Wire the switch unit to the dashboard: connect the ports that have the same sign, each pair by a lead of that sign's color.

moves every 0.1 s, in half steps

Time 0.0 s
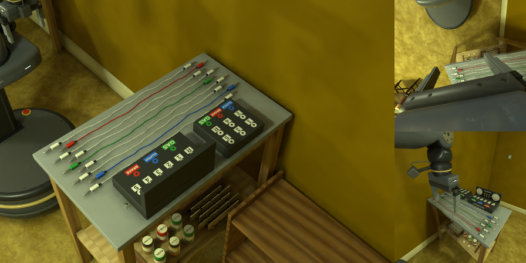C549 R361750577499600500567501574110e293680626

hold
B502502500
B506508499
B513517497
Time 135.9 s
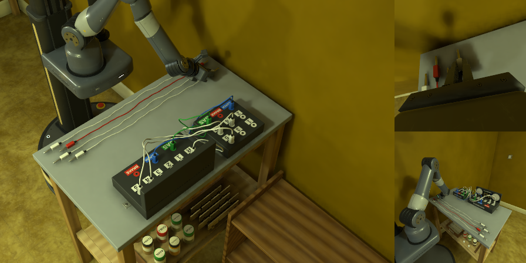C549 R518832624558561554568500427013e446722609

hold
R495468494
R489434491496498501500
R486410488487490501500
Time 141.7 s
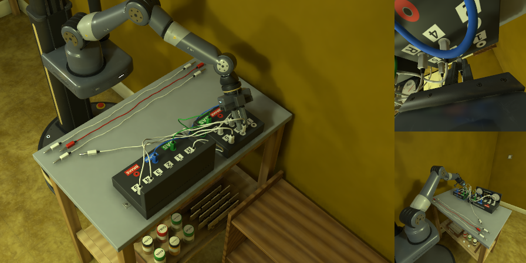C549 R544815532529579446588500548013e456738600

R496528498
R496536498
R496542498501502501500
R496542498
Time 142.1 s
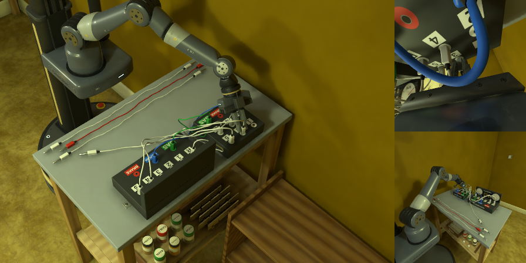C549 R544818533530578445588500548013e457739600

R496536498
R496532498
R496518498
R496504498
R496498498
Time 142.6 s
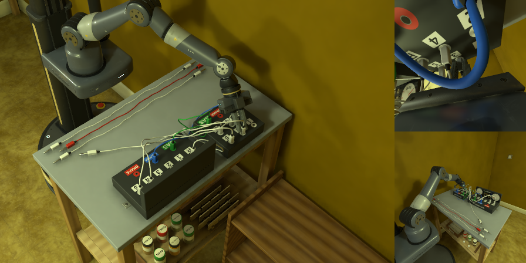C549 R544818533530578445588500548013e457739600

R496494498
R496494498500500500500
hold
hold
R496494498500502500510
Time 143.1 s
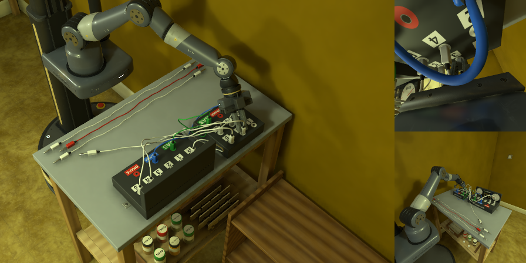C549 R544818533529579446588500548013e457739600

hold
hold
R499498501500500500500
R493486510
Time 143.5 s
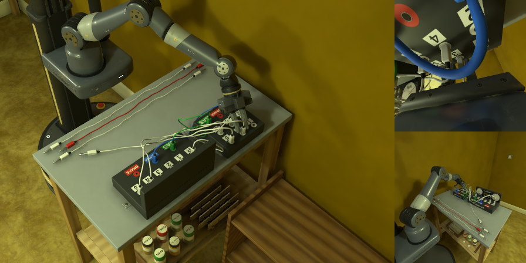C549 R543817532529579446588500547023e457739600

R483462526
R469442537500498500504
R455434539503498503500
R441440533505496509500
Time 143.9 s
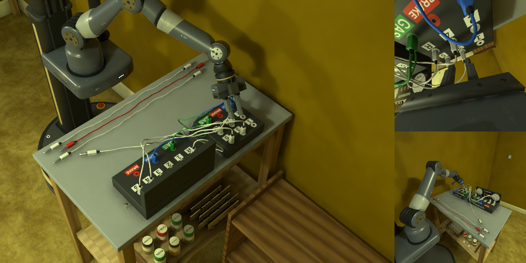C549 R538807539529579447588500548027e450728605

R431450523506490516500
R422466510509486522500
R412480497513482529500
R401490488517476536500
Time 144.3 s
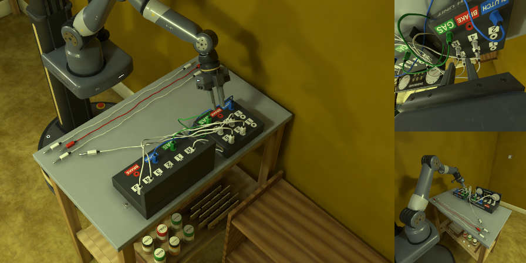C549 R519799541519588457580512559027e440719607

R390496479520472542500
R382498476520470545500
R378500474521470546500
R378500474522470548500
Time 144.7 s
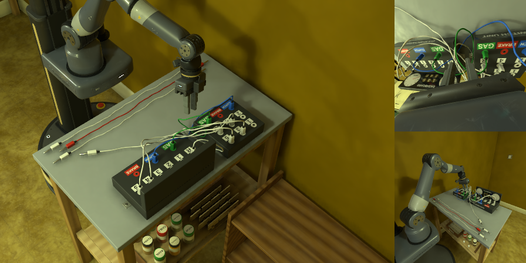C549 R494799536496596473558525578027e433716602

R379500473521470546500
R381502474519470547500
R376500473519470547500
R381500474519470547500
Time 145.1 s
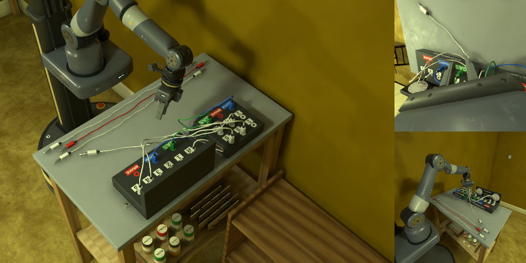C549 R468799531468593483529526592027e429716597

R378500474519470547500
R379502476519470547500
R381502474521470546500
R388506476518472543500
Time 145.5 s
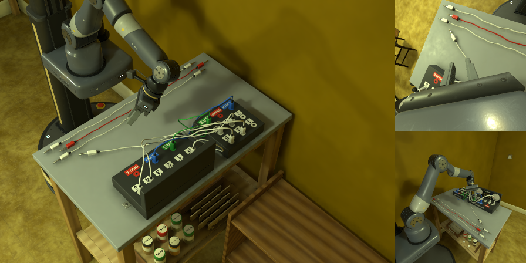C549 R443799526442580487500516599027e426717592

R399512479515474540500
R414526481513476534500
R427542483512480530500
R438556486509486524500
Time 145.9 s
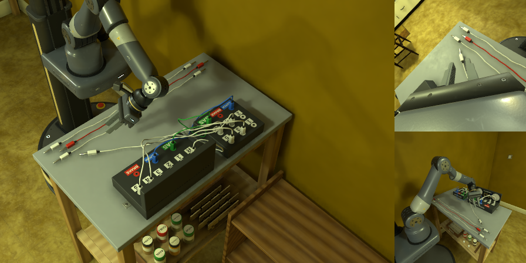C549 R425806522426566484481503598027e425720588

R452568490506490516500
R469564493504494510500
R483546497
R492526500
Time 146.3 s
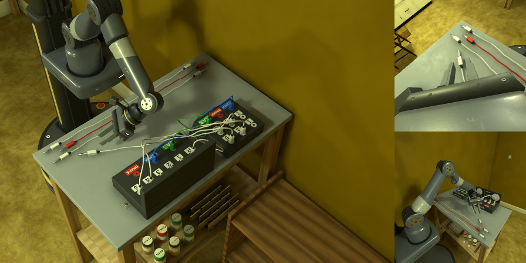C549 R419818520423561483478499598027e427725582

hold
R499502501
hold
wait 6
R487514495500498500500
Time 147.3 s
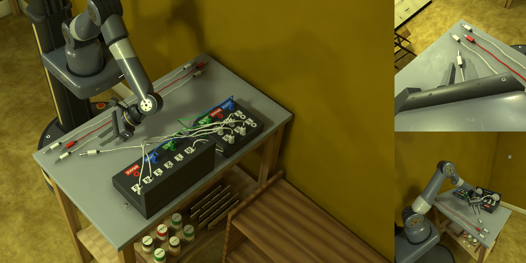C549 R419819520423561482478500597027e428726581

R476530489
R469538488
R472536488
R476532492
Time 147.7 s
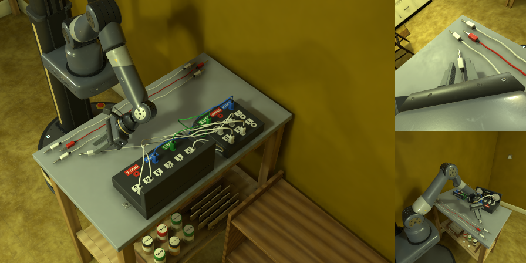C549 R413827518423561482477499597027e427729577

R483528497
R487520498
R490514498
R494506500
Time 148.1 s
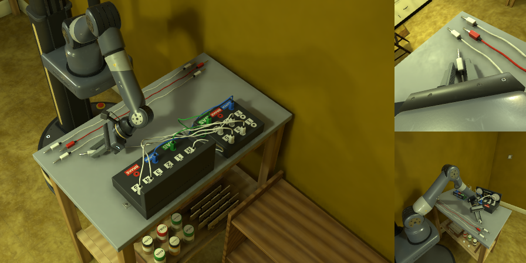C549 R411831517423561482477500597027e427731575

hold
R499502501500498500473
hold
hold
